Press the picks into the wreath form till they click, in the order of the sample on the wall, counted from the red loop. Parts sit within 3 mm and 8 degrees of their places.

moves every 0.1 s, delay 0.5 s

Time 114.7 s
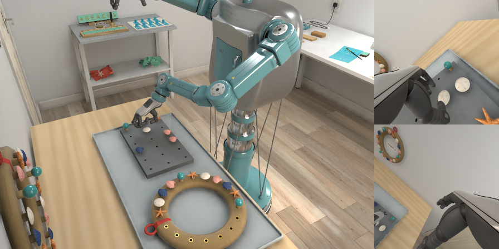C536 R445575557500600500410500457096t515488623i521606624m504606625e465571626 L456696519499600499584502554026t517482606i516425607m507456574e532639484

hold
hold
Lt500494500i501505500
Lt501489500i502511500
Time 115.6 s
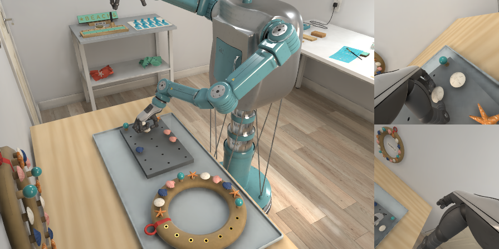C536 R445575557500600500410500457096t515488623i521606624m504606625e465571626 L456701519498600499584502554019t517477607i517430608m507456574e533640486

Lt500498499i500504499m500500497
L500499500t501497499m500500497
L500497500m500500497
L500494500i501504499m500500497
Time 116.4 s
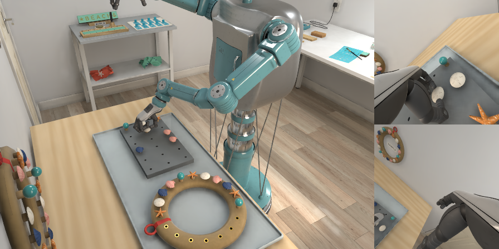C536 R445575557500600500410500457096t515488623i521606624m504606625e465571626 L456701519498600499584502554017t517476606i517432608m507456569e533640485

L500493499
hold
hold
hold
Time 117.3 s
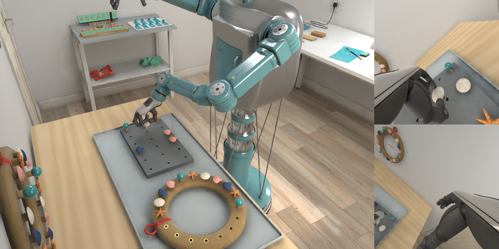C536 R445575557500600500410500457096t515488623i521606624m504606625e465571626 L456693519498600499584502554017t517476606i518432608m507456565e532637483

L529496460500484499500e520500474
L530498458500483499500e522499474
L530499458500483500500e524500475
L530500458500484500500
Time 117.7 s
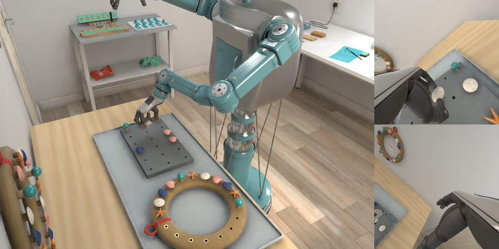C536 R445575557500600500410500457096t515488623i521606624m504606625e465571626 L460688513498600499579502562017t517476606i518432608m507456565e535636477

L530501457500484499500
L530500457500483499500
L531500458500483499500
L530500458499484500500e527494481
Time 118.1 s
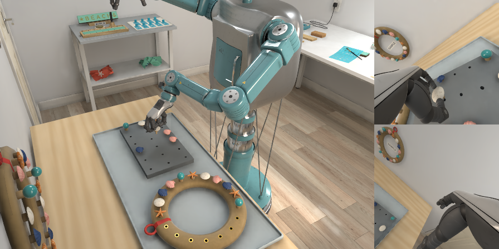C536 R445575557500600500410500457096t515488623i521606624m504606625e465571626 L472686495499600499562502579017t517476606i518432608m507456565e545636465

L530501458499484500500e527492482
L530500458500484499500e527492484
L530500458500484499500e528492486
L530500458500484500500e527491487
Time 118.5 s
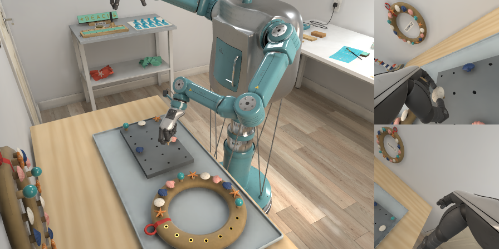C536 R445575557500600500410500457096t515488623i521606624m504606625e465571626 L485686477499600499540501591017t517476606i518432608m507456565e557637456

L530500458500483500500
L530500458500483500500
L530500457499484500500
L531500457499484499500
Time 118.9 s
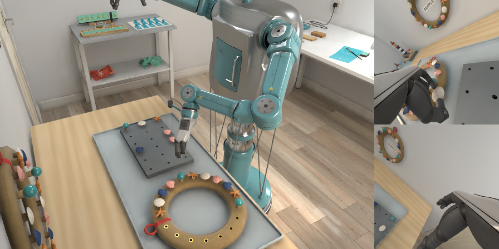C536 R445575557500600500410500457096t515488623i521606624m504606625e465571626 L498686458500600499518501598017t517476606i518432608m507456565e569633449

L531500458500484499500
L530500458500484500500e518486493
L530500458500484500500
L530500458500484500500
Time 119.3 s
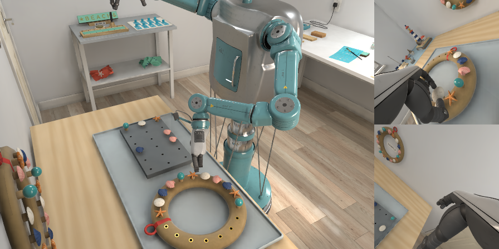C536 R445575557500600500410500457096t515488623i521606624m504606625e465571626 L511686440500600499492501600017t517476606i518432608m507456565e580629444

L530502459499484500500
L526506463499485500500
L522510470500487500500
L514514481500491500500
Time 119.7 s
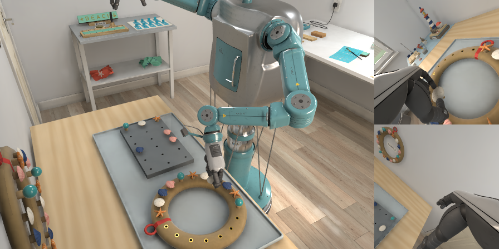C536 R445575557500600500410500457096t515488623i521606624m504606625e465571626 L524686421501600499469502595017t517476606i518432608m507456565e589624442

L507514490500495500500
L502509496
hold
hold
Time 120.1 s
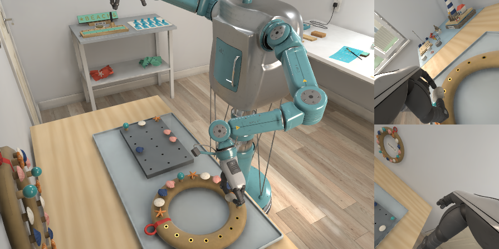C536 R445575557500600500410500457096t515488623i521606624m504606625e465571626 L536688404501600499448501585017t517476606i518432608m507456565e592622441

hold
hold
L501504500
L501508499
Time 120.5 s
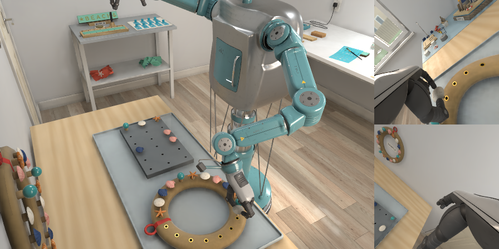C536 R445575557500600500410500457096t515488623i521606624m504606625e465571626 L539692400501600499442501581017t517476606i518432608m507456565e591624442

L501510499
L500510500
L500510501
L500510501
L501511501
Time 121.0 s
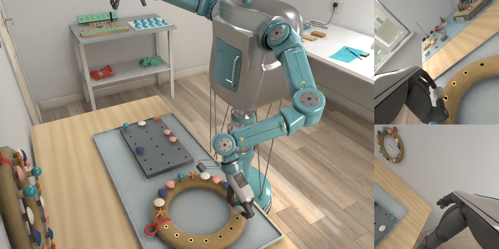C536 R445575557500600500410500457096t515488623i521606624m504606625e465571626 L539693400501600499442501581017t517476606i518432608m507456565e591624442

L501512501
L501511502
hold
hold
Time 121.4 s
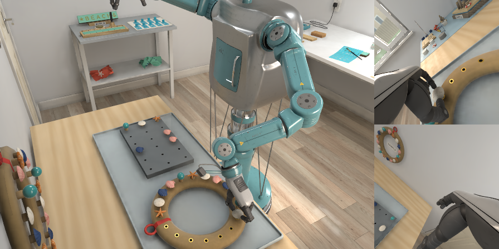C536 R445575557500600500410500457096t515488623i521606624m504606625e465571626 L539698400501600499442501581017t517476606i518432608m507456565e590626443

L501504501t500500501i500503500
L500501500t500500501i500501500
L500500500t500501500i500499500
Lt500502500i500498500
